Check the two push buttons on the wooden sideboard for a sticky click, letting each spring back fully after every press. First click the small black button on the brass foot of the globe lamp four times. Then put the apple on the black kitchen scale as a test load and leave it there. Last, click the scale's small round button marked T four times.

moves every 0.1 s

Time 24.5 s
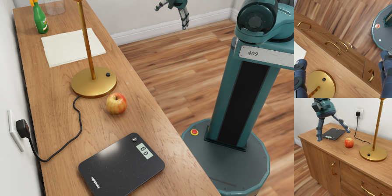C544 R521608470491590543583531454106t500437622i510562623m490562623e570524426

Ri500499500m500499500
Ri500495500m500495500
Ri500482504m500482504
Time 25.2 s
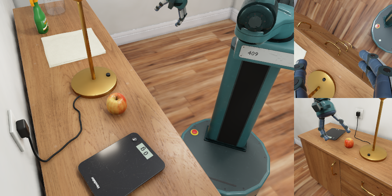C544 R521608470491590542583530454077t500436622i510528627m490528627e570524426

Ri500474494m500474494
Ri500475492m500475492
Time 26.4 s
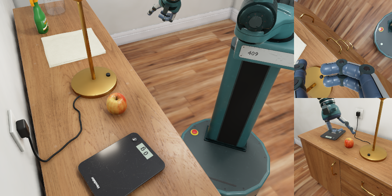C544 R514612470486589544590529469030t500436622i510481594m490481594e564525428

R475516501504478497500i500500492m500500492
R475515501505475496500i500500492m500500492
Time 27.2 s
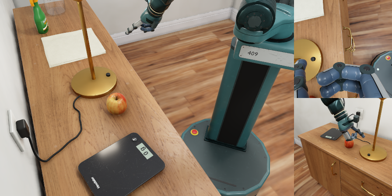C544 R494625471466586539589517542031t500436622i510482582m490482582e549532435

R481512502505475496500
R481512502505475497500
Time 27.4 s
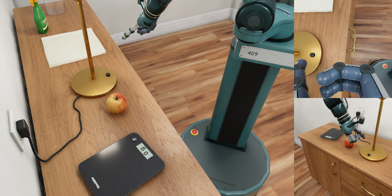C544 R490628471462585535580512558031t500436622i510482582m490482582e546534437

R482512501505475497500e487510511
R482513501505475496500
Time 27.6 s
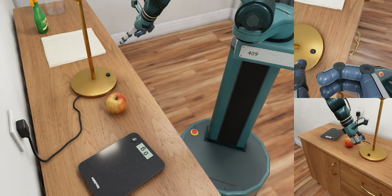C544 R486631471458585531568508573031t500436622i510482582m490482582e543537439

R480513502505474496500
R479513502505474497500
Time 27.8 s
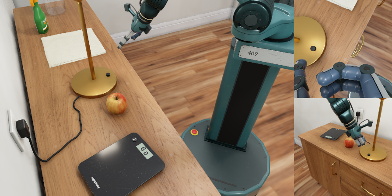C544 R481634472455586526553503585031t500436622i510482582m490482582e540540441

R480514501505475497500
R480515501505475496500
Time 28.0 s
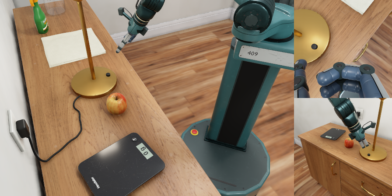C544 R477638472453586520537498593031t500436622i510482582m490482582e537543443

R478516503505475496500e485521512
R476518503505475497500
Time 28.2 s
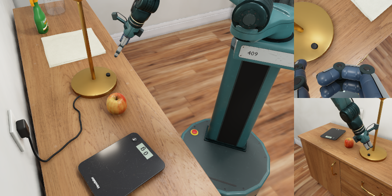C544 R473640472453587516523495597031t500436622i510482582m490482582e533548446

R476521502505476497500
R476522502504480497500
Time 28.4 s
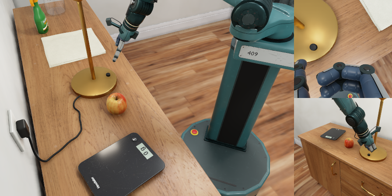C544 R467645473453588511505490599031t500436622i510482582m490482582e530554449

R478522502503485498500
R483519502501491500500
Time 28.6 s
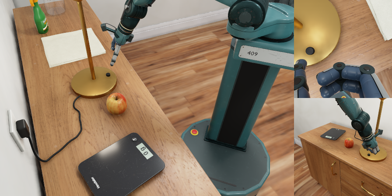C544 R462652473454589507491488599031t500436622i510482582m490482582e525559452

R489514501
R494508499
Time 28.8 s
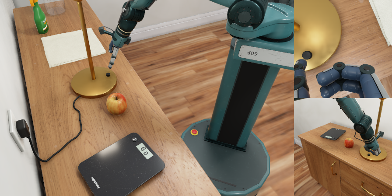C544 R460654473454588506490488599031t500436622i510482582m490482582e523563453

R498503500
R500500500
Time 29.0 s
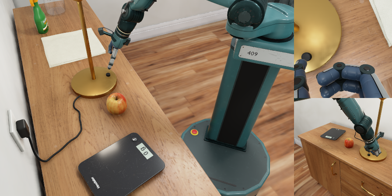C544 R459655473453588506490488599031t500436622i510482582m490482582e523564453

hold
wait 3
R502499500
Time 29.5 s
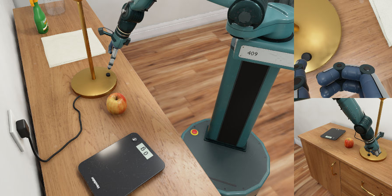C544 R459655473453588506490488599031t500436622i510482582m490482582e523564453

hold
hold
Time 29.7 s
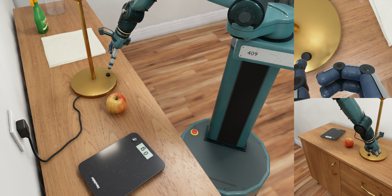C544 R459655473453588506490488599031t500436622i510482582m490482582e523564453

hold
R498503500
R494506500
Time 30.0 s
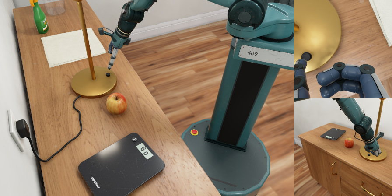C544 R459655473453588506491488599031t500436622i510482582m490482582e523564453

R494509500501500499500
R495510499
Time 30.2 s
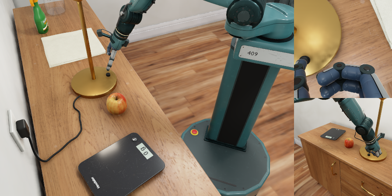C544 R457657473454588507491488599031t500436622i510482582m490482582e521566454

R498510499500500500500
R500508500
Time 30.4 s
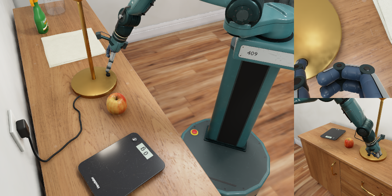C544 R456660473454589507490488599031t500436622i510482582m490482582e520568454

R501506500
R501505500
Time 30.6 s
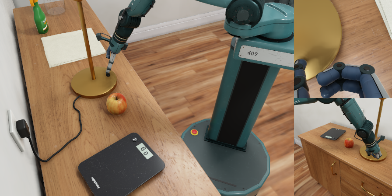C544 R456661473454588506491488599032t500436622i510482582m490482582e520569454

R501504499
hold
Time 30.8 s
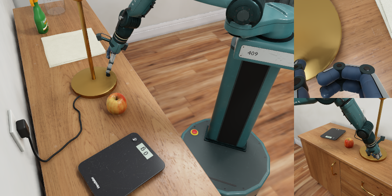C544 R456661474454588506491489599032t500435622i510482582m490482582e520570454

hold
R501497499
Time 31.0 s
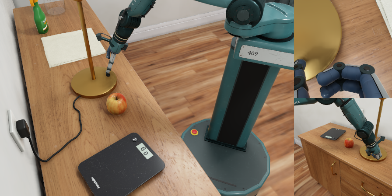C544 R456661474454588506491489599032t500435622i510482582m490482582e520570454

R501492499
R501491499
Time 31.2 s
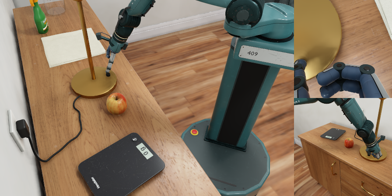C544 R456660473454589506491489599032t500436622i510482582m490482582e520568454

R502493499
R502501500
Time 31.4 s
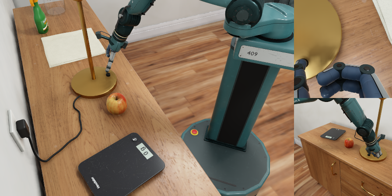C544 R456659473454589506490488599031t500436622i510482582m490482582e520567454

R501509500
R501509500
